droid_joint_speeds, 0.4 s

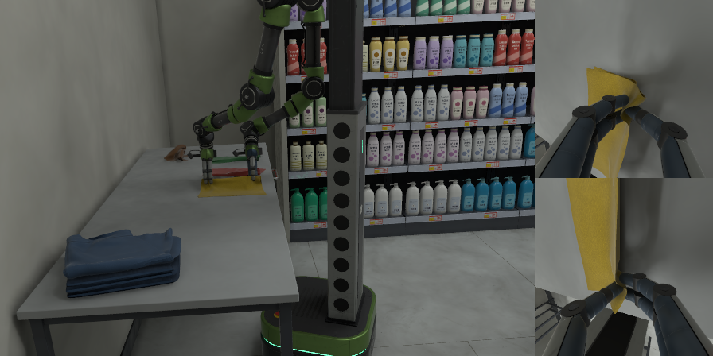R joints -18 -7 71 64 -82 64, 288 9 842, -15 37 -92, 35 -85 -40, 0, tips 0 -9 144, 12 2 146, -12 3 146. L joints -22 12 58 13 -60 129, 469 84 842, -16 38 -91, 35 -84 -41, 0, tips 0 10 145, 12 -1 146, -12 0 146. Torso joints 840. Base. Camera -424 1849 1452, 32 -90 -30, -95 -32 -4

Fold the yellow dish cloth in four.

[0.15, 0.11, -0.30, 0.04, -0.10, -0.22, 1.00, 0.000, 0.000, 0.000, 0.000, 0.000, 0.000, 0.000, 0.000, 0.000, -0.08, 0.23, -0.46, -0.09, 0.15, 0.09, 1.00, 0.000, 0.000, 0.000, 0.000, 0.000, 0.000, 0.000, 0.000, 0.000, 0.000, 0.000, 0.000, 0.000]
